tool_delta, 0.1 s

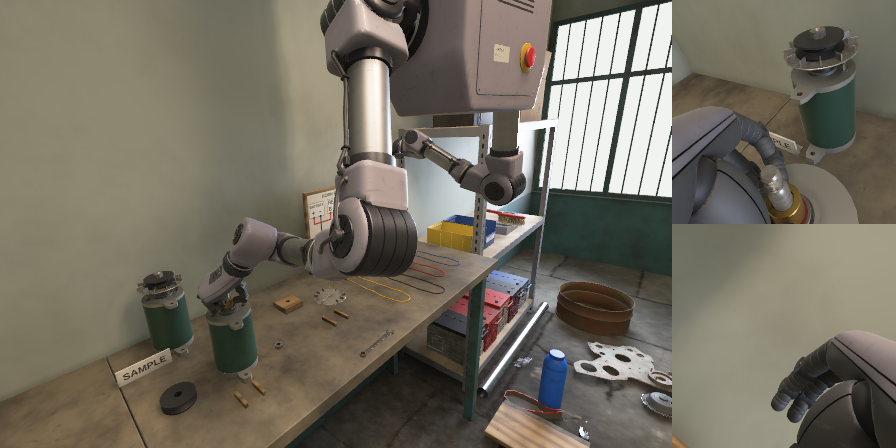R 88 127 1235, -66 65 38, -56 -76 32, 36, tips 15 22 124, 23 73 126, 5 73 125, -11 40 66, -27 38 59. L -282 389 682, 0 94 35, 99 -5 13, 18, tips 16 -23 107, 23 -67 108, 5 -44 63, -12 -43 56, -28 -40 51. Base. Camera 556, -2 29 96, 100 6 0

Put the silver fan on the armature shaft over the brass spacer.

R500499500500500500501t500500500i500500500r500500499l500500500 L502500493501499500506t500503500i501495501m500500506r500501505l500501504 B500500500
